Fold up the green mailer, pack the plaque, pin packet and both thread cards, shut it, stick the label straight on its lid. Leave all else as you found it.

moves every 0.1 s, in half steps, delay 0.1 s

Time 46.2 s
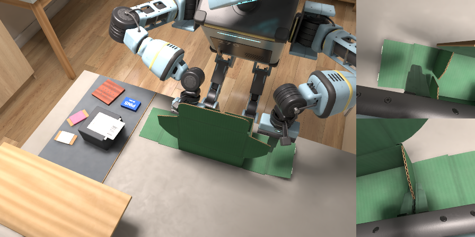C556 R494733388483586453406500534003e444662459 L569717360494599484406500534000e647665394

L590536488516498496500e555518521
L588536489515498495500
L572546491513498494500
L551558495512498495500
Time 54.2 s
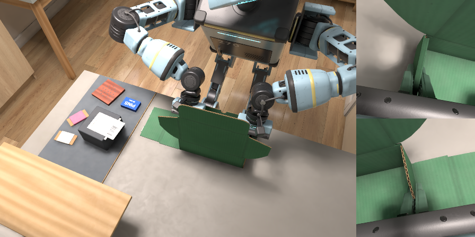C556 R494732388483586452406500533003e444662459 L548730367485590460406499533011e629657391

L503552499e486520492
L503548499
L503554499
L503552499
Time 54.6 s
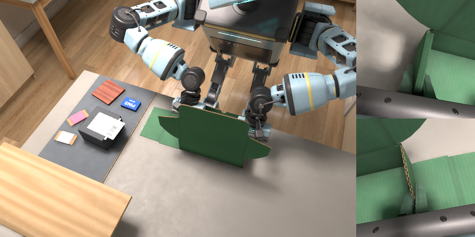C556 R494732389483586452406500533003e445662458 L548734367486591461406499533011e628658390

L502546497
L502532497
L500518496495500501500
L500514496
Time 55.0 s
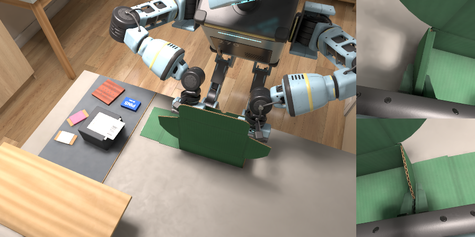C556 R494732389483586452406500533003e444662459 L548734368487592463406500533011e628658390

hold
hold
R497502498500500500527 L500516496495500501490
hold
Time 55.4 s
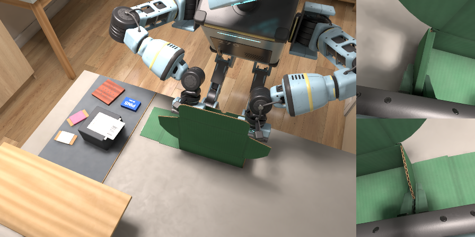C556 R494732389483586452406500533003e444662459 L548734368487592462406500533010e628658390

hold
hold
hold
hold
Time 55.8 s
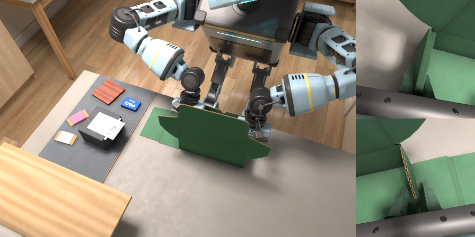C556 R494732389483586452406500533030e444662459 L548734368487592462406500533009e628658390

R500496500
R501468503 L500510496
R502438508 L500504496
R502422513508500498500 L500502496
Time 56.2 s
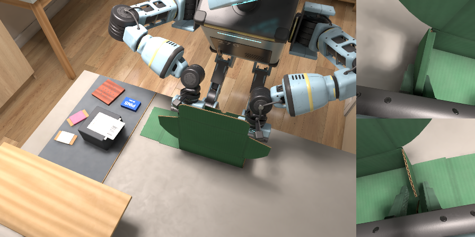C556 R494726390483586452406500533030e444658461 L548734368487592462406500533009e629658390

R498426515517500494470 L503502495
R478446517521500492500 L517504491
R456474523524500491500e477492531 L532504484
R441504526524500491500e469506533 L543506481
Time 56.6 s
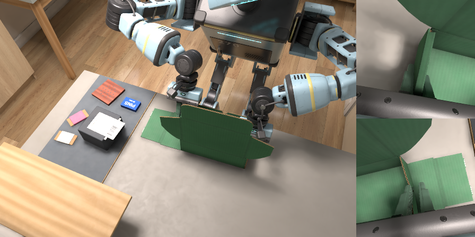C556 R490714394488593465406500533000e441654466 L551734366487591461405500533009e632658391

R436528525524502491500 L542504483e549524503
R433540523526502492500 L528506488
R433540523526500492500
R432540525524500491500 L502512497
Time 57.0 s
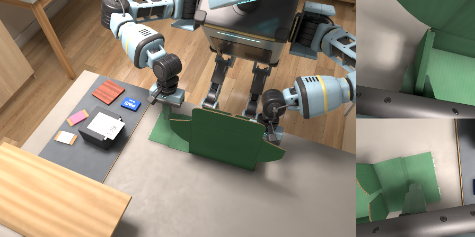C556 R475721399494598483406500534000e434659471 L557734364487591462405500532009e638661392

R436542523521500492500 L502516497
R447550520520500493500 L502518497
R461556514517500494500
R478554506511502497500
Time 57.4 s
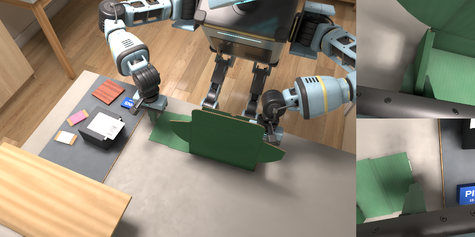C556 R464731403500600498406501534000e431666474 L557734364487592462405500533009e638662391

R493546500e500512496
R501526498e501502498
R501506498
hold
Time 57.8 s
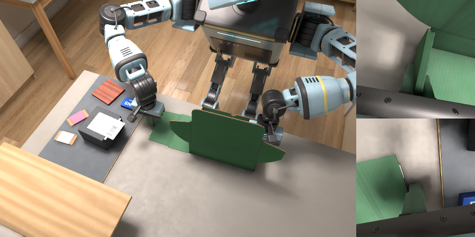C556 R463737404500600500406500535000e431668473 L557734364487592462406500533009e638662391

hold
R511502497
R519500495
R516500496500498500500
R508500498
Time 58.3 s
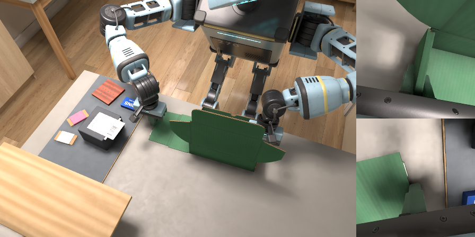C556 R464737403499600500406499534000e432668472 L557734364487592462406500533009e638662391

R508492498
R509486496
R509480496
R512480495500500496500
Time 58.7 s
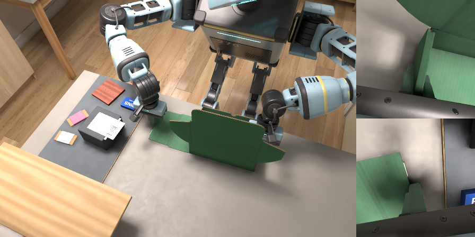C556 R465734403499600500406499534000e432667472 L557734364487592462406500533009e638662391

R512478495495500485500
R513476494490500473500
R515478495489500468500
R516484493487500467500
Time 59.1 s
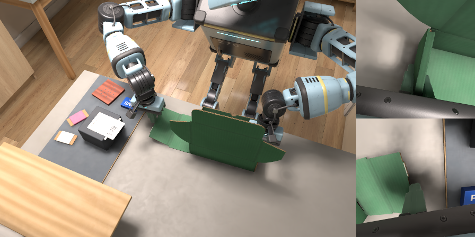C556 R466730403514599495407515534000e429669476 L557734364487592462406500533009e639662391

R518488492487500467500
R518490492488500465500
R520490493488500465500
R521492492487500467500e486524524
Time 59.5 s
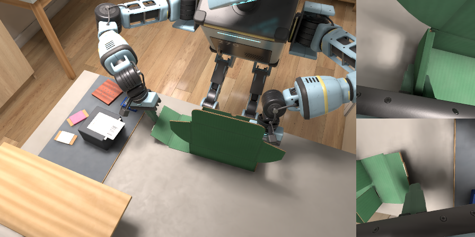C556 R468727402537592487414539531000e424674483 L557734364487592462406500533009e639662391

R524494491487500467500e489526519
R525492489487500467500e491526516
R526492487487500467500
R529496487488500470500
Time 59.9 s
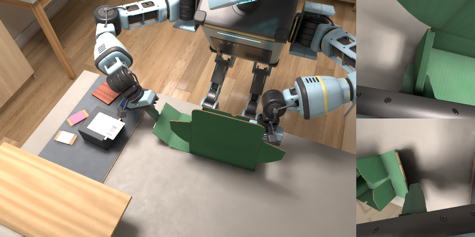C556 R473725400557579479425561526000e422679486 L557734364487592462406500533009e639662391

R530514488493500477500
R530534488497500489500
R532542489499500495500
R532536489
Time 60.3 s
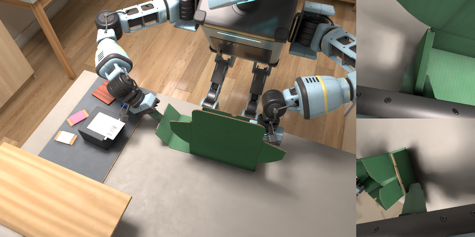C556 R479730398566572476433570524000e422685486 L558734364487592462406500533009e639662392

R519510491498500496500
R510478494499500495500
R510466494499500495500
R511468493497500494518
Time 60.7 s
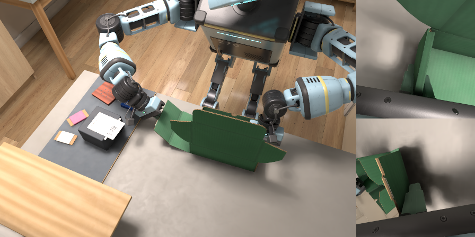C556 R483728397568569475435572523000e423686484 L558734364486592463406499533009e639662392

R514474492497500494500
R519480491498500492532e502492497
R531480486497502494500
R542478480497504498520
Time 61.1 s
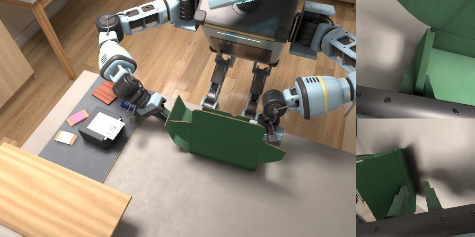C556 R487723395571565473439576522038e423684483 L558734364487592462406500533009e639662391

R552478475497506501500
R558478472495508504508
R560484468496510511500
R558488469496510519506e528448456
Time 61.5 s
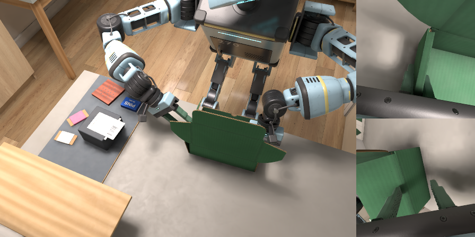C556 R499718390567567468437574523058e427680476 L558734364487592462406500533009e639662392

R551494472498510527500
R543498474498512531504
R532510477500512535500
R520516482499510537500
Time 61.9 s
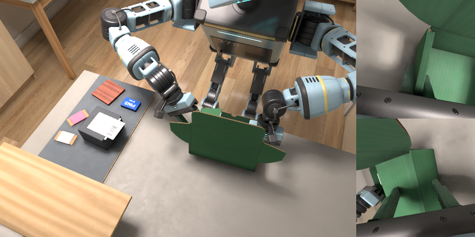C556 R508718385548579462424560527067e435666467 L558734364487592462405500533009e638661391

R508524486498510536500
R499528490498510536500
R494526490499508537500e549454471
R493522491499506537495
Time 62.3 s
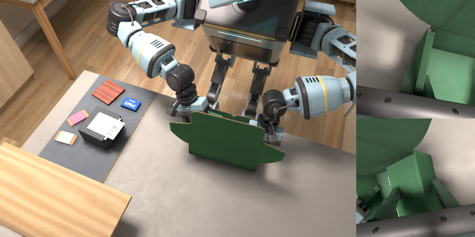C556 R509722383523588458413538531068e445656461 L558734364487592462405500533009e639661391

R492518493501504538500
R491516495503502539492
R490520497506502538500
R488520497505502535488
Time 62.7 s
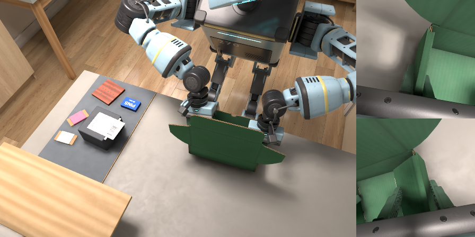C556 R508726382497591458407513534056e456650455 L558734364487592462405500533009e639662391

R484518500504500525500e526500483
R480514502503500515481
R481508505
R484498504
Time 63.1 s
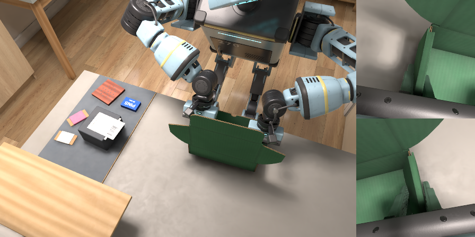C556 R504728383486591460406500534026e459650453 L557734364487592462406500533009e639662392

hold
hold
R494500499500500500474
hold
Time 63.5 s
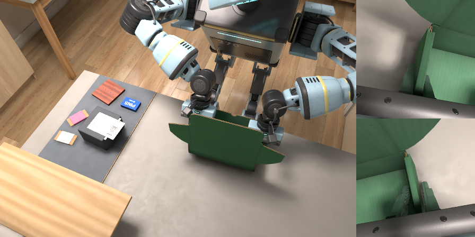C556 R504728383486590460406501533018e458650453 L557734364486592462406500533009e639662391

hold
hold
hold
R501500498
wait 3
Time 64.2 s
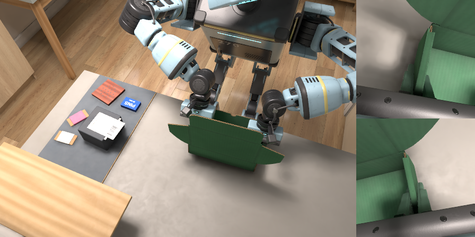C556 R503728383486590460406500533009e458649454 L557734364487592462406500533009e639662391

hold
hold
R503502499
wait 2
R503522499500502500506 L502516497495500501506
R503540499 L502518497
R501556498 L502522497
R501556498503500499506 L502528497
R501552498 L502538497
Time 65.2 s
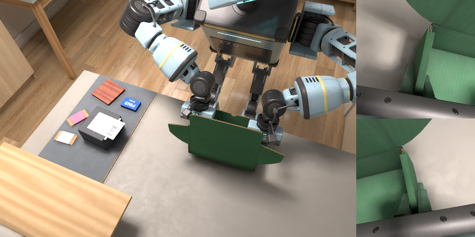C556 R503733383485590460406500534010e458653452 L557734364487591462406500533009e639662391

R502550497 L502548497
R500548496 L502548497497500501506
R500544496 L502544497
R499526495 L500526496
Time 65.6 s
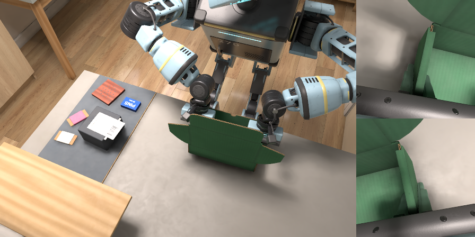C556 R503734384486592462406500534010e458654451 L557735364487592463406500533010e638663391

R500508493495500501518 L500508496494500503518
R500504493 L501504494
hold
hold
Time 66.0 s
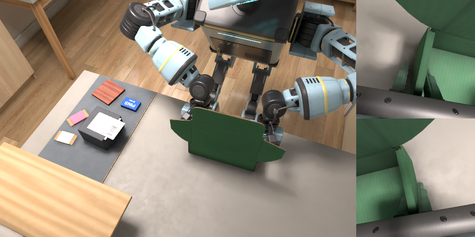C556 R503734384487592463406500534010e458653452 L557734364486591462406499533028e639663391

hold
hold
hold
hold
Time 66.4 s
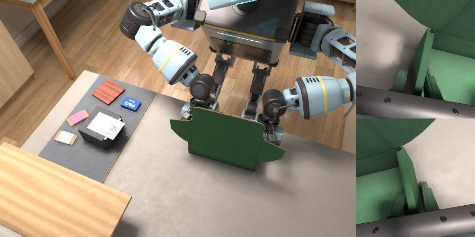C556 R503734383486591461406500534028e458653452 L557734364486591461406500533028e639663391

hold
hold
R499466497e506474510 L501468498e503478506
R499422497e495468520 L501426498498502499500e510458515
R496396502e482472527 L500400500498504499500e510458518
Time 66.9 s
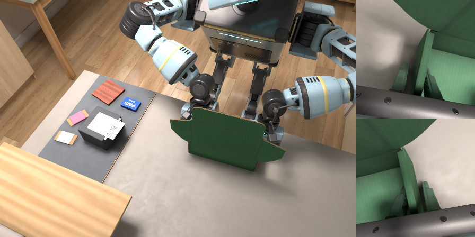C556 R503729383486591461406500534028e458649454 L557729363486591461406500533028e640658393

R486402512499500502540e477478531 L501406503504506498500e513482510
R461422526500502500540e456492539 L509420501510514494500e514492508
R438450542504504498540e437506551 L521438500516524489500e514502504
R421478551509506496540e426526554 L531450502519528488500e519510504
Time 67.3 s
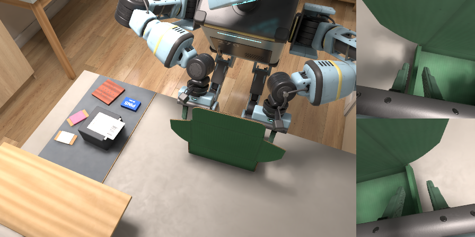C556 R498710387486591461406500535059e448647463 L559710364486593466408501540028e643656395

R415498557513510494540e430532556 L545464503519526488500e526512506
R414508559513510494529 L556476503519526488500e529504510
R414510559513510494500 L561482503519526488500
R414512559513510494500 L561486503517526487500
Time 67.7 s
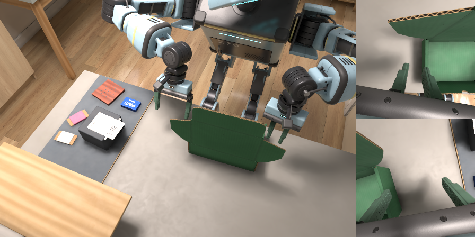C556 R479709399487594469409501541110e434653476 L569703365490598482419502558028e649657397

R414516559513510494500 L561486503518526485500
R416516560513510494500e461524567 L562488504520526486500
R416514560514512492500e467520569 L558488504518524490500
R415514557513510494500e468532567 L536492502511514493500
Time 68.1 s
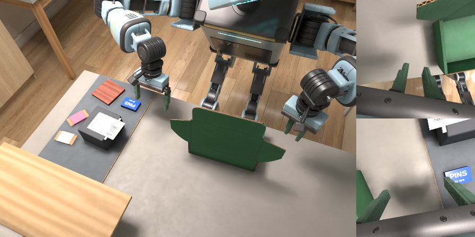C556 R461712412491597479412502548110e425658491 L583700365498600497432500573028e654659399

R414514559513510494500e469544565
R414516559513510494500e476538560
R414516559513510494500e482528562
R417514558513510494500e487522557
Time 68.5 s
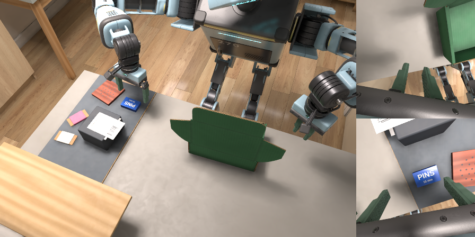C556 R442715425495599489416501554110e419666505 L585699366500600501435500576028e654659399

R415512557513512494500
R415516557513510494500
R421520556510508494500
R436532546
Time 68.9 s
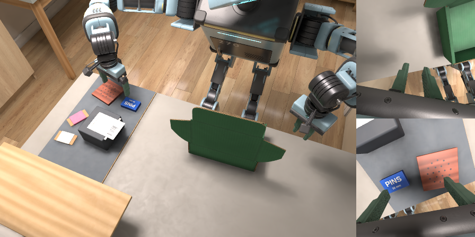C556 R424718437499600498420501560110e417672516 L586699366500600500435500576028e654658399

R456540532
R476528516
hold
hold
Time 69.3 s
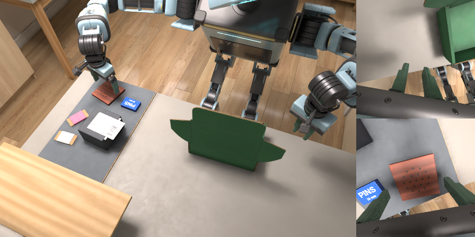C556 R416724443500600499421500561110e417675520 L586699366500600500435500576028e654658399

R500500500
R500504500
R501524498500498500500 L500500500
R501544498500496500500
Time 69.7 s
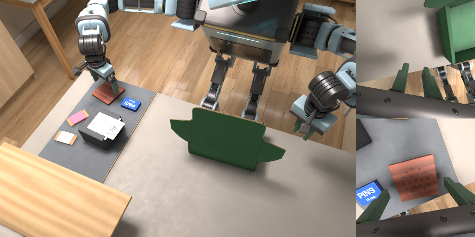C556 R416725443500600499421500561110e417675520 L586699366500600500435500576028e654658399

R500548500
R500538500
R500522500
hold
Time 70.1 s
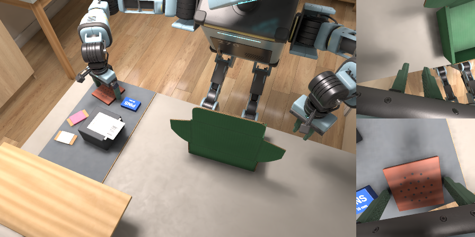C556 R416734443500600500420500560110e417677520 L586699366500600500435500576028e654658399

hold
R500500500500500500460
R500500500500500500460
R500500500500500500460
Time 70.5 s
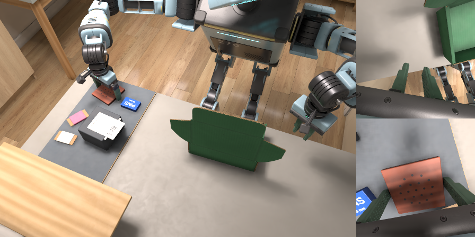C556 R416734443500600499420500560100e417677520 L586699366500600500435500576028e654658399

R500500500500500500490
R500500500500500500490
R500500500500500500490
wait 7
R499498502
hold
hold
hold
